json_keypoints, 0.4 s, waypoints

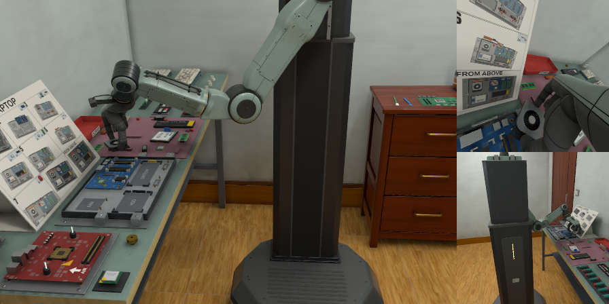R 181 -611 68, 1 0 -100, -80 -60 -1, 40, tips 19 15 141, 20 95 141, 8 54 76, -13 52 68. Base. Camera 1442 -106 618, -90 -11 -41, -11 99 -4
{"arm": {"points": [179.6, -611.2, 188.4, 205.1, -593.0, 68.7, 157.1, -629.0, 68.0], "thumb": [18.5, 15.3, 141.0], "index": [20.0, 95.0, 141.3], "middle": [8.3, 53.7, 76.1], "ring": [-13.3, 51.9, 67.8]}, "base": [0.0, 0.0, 0.000]}

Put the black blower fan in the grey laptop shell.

{"arm": {"points": [320.5, -604.1, 184.0, 333.6, -582.7, 64.6, 312.9, -622.5, 63.6], "thumb": [20.4, 29.5, 138.2], "index": [21.3, 82.9, 139.9], "middle": [8.3, 53.8, 76.2]}, "base": [-0.2, 0.0, 0.000]}
